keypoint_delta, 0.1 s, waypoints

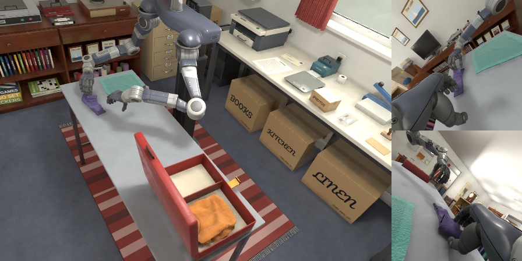R -503 1089 1404, 12 77 -63, 15 -64 -75, 39, tips 15 22 124, 21 75 125, 4 77 125, -13 76 121, -27 78 109. L -295 1018 1231, -19 97 15, 76 24 -60, 59, tips 15 -10 124, 21 -84 125, 4 -84 125, -13 -85 122, -28 -87 109. Base. Camera 1120, 9 68 73, 99 -13 0

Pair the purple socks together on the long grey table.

R500502498502496494500503504t499500500i500497500m500498500r500498500l500498500 L500500500504502497497499503t500500500i500501500m500500500r500501500l500501500 B500499500
